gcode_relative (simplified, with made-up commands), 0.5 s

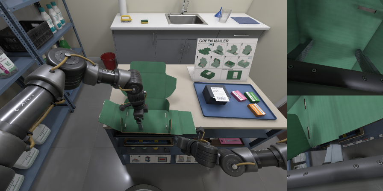R 411 -182 856, 63 30 -72, -4 -91 -42, 0. L 512 11 896, 0 -11 -99, 100 -5 0, 109. Base. Head 0 48. Camera 125 0 1522, 67 0 -74, 0 -100 0

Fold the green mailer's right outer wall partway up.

T1 G91 G1 X4.1 Y-0.1 Z-2.0 A-0.2 B-0.3 C-0.4 S0.2
T2 G91 G1 X0.0 Y0.0 Z0.0 A0.0 B0.0 C0.0 S109.7
